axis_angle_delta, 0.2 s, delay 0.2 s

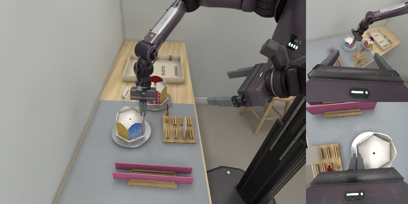R 508 -312 141, 12 27 -96, 92 -38 0, 2. L 363 -26 452, 35 -77 -54, -84 -51 19, 110. Base. Camera 686 308 757, -26 -72 -65, -94 33 1

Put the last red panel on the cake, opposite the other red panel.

right position: 0.2 -0.1 -1.0; rotation: 0.26 -0.97 -0.01 0.5; gripper: 0.0
left position: 0.0 0.0 0.0
base: 0.0 0.0 0.0
